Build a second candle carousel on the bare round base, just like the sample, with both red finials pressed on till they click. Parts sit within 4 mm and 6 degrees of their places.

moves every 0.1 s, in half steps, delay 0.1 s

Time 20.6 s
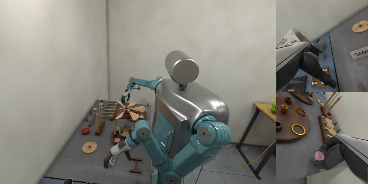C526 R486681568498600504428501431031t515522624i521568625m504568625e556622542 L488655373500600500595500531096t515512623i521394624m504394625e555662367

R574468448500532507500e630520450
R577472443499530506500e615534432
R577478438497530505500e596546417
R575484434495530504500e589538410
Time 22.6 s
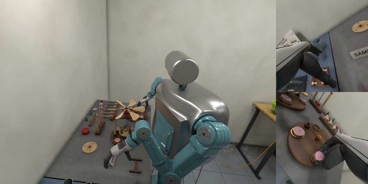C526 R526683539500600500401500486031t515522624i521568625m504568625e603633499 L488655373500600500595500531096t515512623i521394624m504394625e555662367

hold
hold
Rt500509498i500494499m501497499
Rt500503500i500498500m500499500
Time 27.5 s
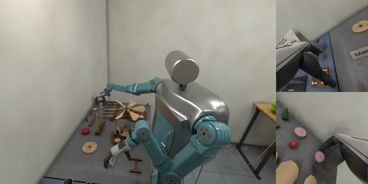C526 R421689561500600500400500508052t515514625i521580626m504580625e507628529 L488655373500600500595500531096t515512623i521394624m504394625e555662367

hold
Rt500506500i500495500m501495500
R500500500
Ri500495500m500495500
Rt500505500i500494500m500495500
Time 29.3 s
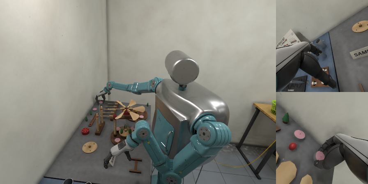C526 R422683561500600500400500505031t515522624i521568626m504569625e510626531 L488655373500600500595500531096t515512623i521394624m504394625e555662367

R563460458498482499500e580518525
R577474450498484499500e589528514
R584486447498486499500
R588494447498488499500
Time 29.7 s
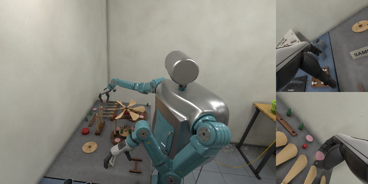C526 R437674551500600500400500492031t515522624i521568626m504569625e532631537 L488655373500600500595500531096t515512623i521394624m504394625e555662367

R588500447498488499500
R586502446498486499500
R588504447498486499500
R588506447498486499500
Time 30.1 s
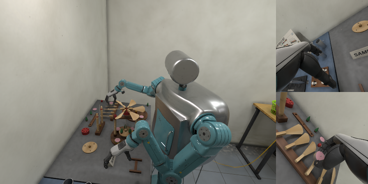C526 R453673541500600500401500484031t515522624i521568626m504569625e546635535 L488655373500600500595500531096t515512623i521394624m504394625e555662367

R588508447498486499500
R588512447498486499500
R586514446498486499500
R584518447498484499500
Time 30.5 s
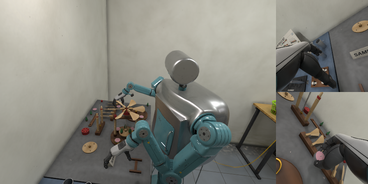C526 R472675530500600500403500474031t515522624i521568626m504569625e564638530 L488655373500600500595500531096t515512623i521394624m504394625e555662367

R584522447500486500500
R575522451500488500500
R561520459498490499500
R540516475498492499500
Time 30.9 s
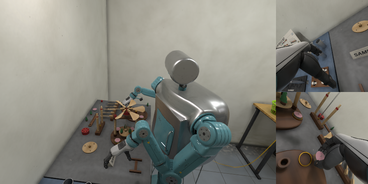C526 R491679518499600500407500463031t515522624i521568626m504569625e584638519 L488655373500600500595500531096t515512623i521394624m504394625e555662367

R518508489
hold
hold
hold
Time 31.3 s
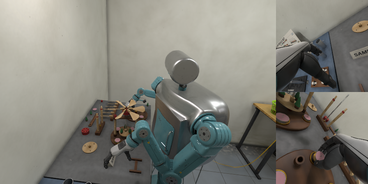C526 R494681515500600500408500461031t515522624i521568626m504569625e586637517 L488655373500600500595500531096t515512623i521394624m504394625e555662367

R499504497
R500508496
R500508496
R501508498
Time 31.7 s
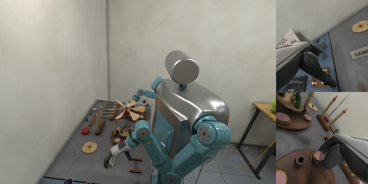C526 R494682515500600500408500461031t515522624i521568626m504569625e586637517 L488655373500600500595500531096t515512623i521394624m504394625e555662367

R500512500
R500516500
hold
hold
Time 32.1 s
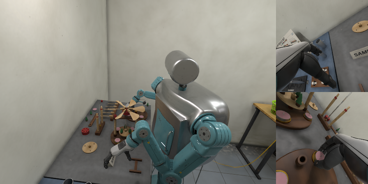C526 R494684514500600500408500461031t515522624i521568626m504569625e586638516 L488655373500600500595500531096t515512623i521394624m504394625e555662367

R502502501501500498500
hold
hold
Rt501510498i499494498m500498499
Rt500503500i500498500m500499500
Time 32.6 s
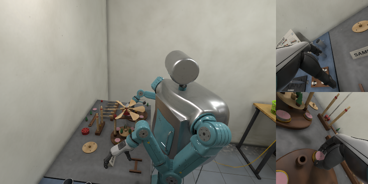C526 R494684514500600500408500461031t515522624i521568626m504569625e586638516 L488655373500600500595500531096t515512623i521394624m504394625e555662367

Rt500499500i500501500m500501500
R500502500t500499500i500501500m500501500
Rt500498500i500502500m500502500
Rt500498500i500502500m500503501
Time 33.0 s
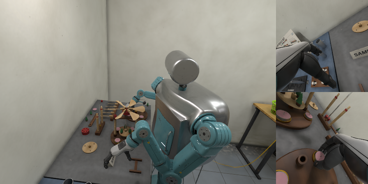C526 R495684514500600500408500461035t515520625i521570626m504570625e586638516 L488655373500600500595500531096t515512623i521394624m504394625e555662367

R500502500t500495500i500507500m500507501
Rt500494500i500508500m500511501
Rt500497500
Ri500502499m500503500
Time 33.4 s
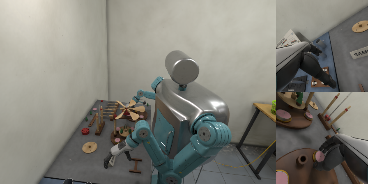C526 R495685514500600500408500461048t515515625i521577626m504578625e586638516 L488655373500600500595500531096t515512623i521394624m504394625e555662367

Rt501501500m500499500
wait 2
R497482501502498501500t500498500i500502500m500501500
R492464502502496501500
R471462506503492502500
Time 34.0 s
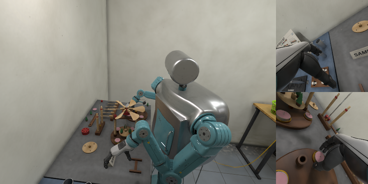C526 R494682515500600501408500460049t515515625i521579625m504579626e585637518 L488655373500600500595500531096t515512623i521394624m504394625e555662367

R445470515503490502500
R422480524503490502500
R403486528503490502500
R396490528503490502500
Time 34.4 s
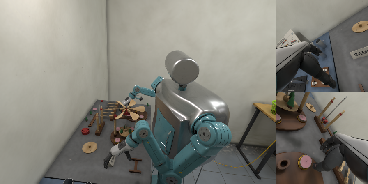C526 R481676518498600503411500454051t515514625i521580625m504580626e569637529 L488655373500600500595500531096t515512623i521394624m504394625e555662367

R396492528505492503500
R398494529505492503500
R396498528503492502500
R395500527502490504500
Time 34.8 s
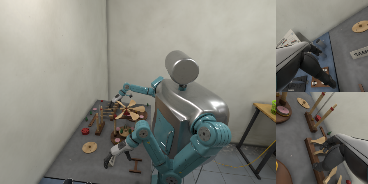C526 R461675524497600506414501449051t515514625i521580625m504580626e552635535 L488655373500600500595500531096t515512623i521394624m504394625e555662367

R395502527504490505500
R396506528506490506500
R397512526504490505500
R404518523504490505500
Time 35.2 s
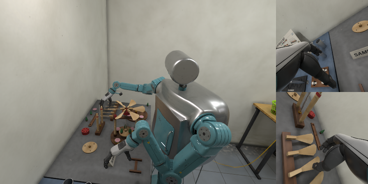C526 R436676531495600508419501442051t515514625i521580625m504580626e524628537 L488655373500600500595500531096t515512623i521394624m504394625e555662367

R411520523504490505500
R422522520504492505500
R430522513502494504500
R451518504503494502500
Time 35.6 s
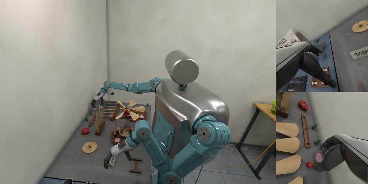C526 R418680536492599510422500437051t515514625i521580625m504580626e504626527 L488655373500600500595500531096t515512623i521394624m504394625e555662367

R478508499
R495504497
hold
hold
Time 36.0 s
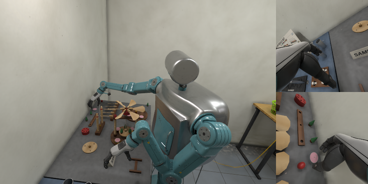C526 R413681537492599511424501435051t515514625i521580625m504580626e499625524 L488655373500600500595500531096t515512623i521394624m504394625e555662367

hold
hold
R501502498
hold
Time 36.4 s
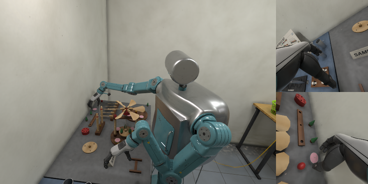C526 R413681536491599511424501435051t515514625i521580625m504580626e499625524 L488655373500600500595500531096t515512623i521394624m504394625e555662367

hold
R498502499
R498514499499500502500
R498528499
R500534500
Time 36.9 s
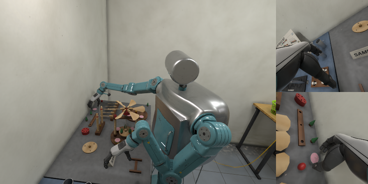C526 R413683536491599511424500435051t515514625i521580625m504580626e499626524 L488655373500600500595500531096t515512623i521394624m504394625e555662367

R500532500
R500520500
hold
hold
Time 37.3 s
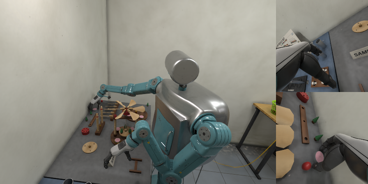C526 R413689536491599511424500435051t515514625i521580625m504580626e497627521 L488655373500600500595500531096t515512623i521394624m504394625e555662367

hold
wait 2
R499500502
hold
hold
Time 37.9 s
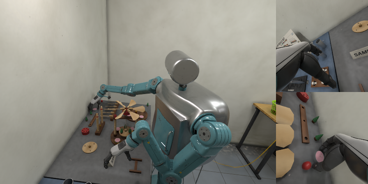C526 R413689536491599511424500435051t515514625i521580625m504580626e497627521 L488655373500600500595500531096t515512623i521394624m504394625e555662367

hold
Rt500506500i500495500m500495500
hold
Ri500495500m500495500
Rt500505500i500495500m500495500
Rt500504500i500495500m500495500
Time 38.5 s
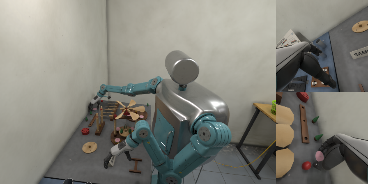C526 R413689536491599511424500435041t515519625i521575625m504575625e497626521 L488655373500600500595500531096t515512623i521394624m504394625e555662367

Rt500505500i500496500m500495500
Rt500501500i500495500m500495500
Rt500502500i500499500m500499500
Rt500506498i499498499m500499499
Rt501511498i499496499m500498499
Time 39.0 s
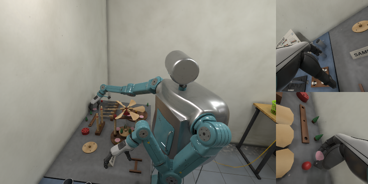C526 R413689536491599511424500435034t515521625i522570626m504569626e497626521 L488655373500600500595500531096t515512623i521394624m504394625e555662367

Rt501512498i500494499m500497499
Rm500496499
R502488501i500492499m501495499
R506466501
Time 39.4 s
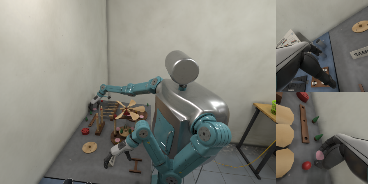C526 R413689536491599511424500435032t515523624i522571625m504570626e497626521 L488655373500600500595500531096t515512623i521394624m504394625e555662367

R526450503500502500500i499493498
R553446505
R575454502
R586464499e599512545
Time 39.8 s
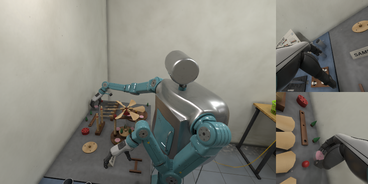C526 R421679537490599511423500436032t515523625i521570625m504569626e513626533 L488655373500600500595500531096t515512623i521394624m504394625e555662367

R592474500498500499500e595530523
R600480507498502499500e599532513
R607484511
R611490511499502497500
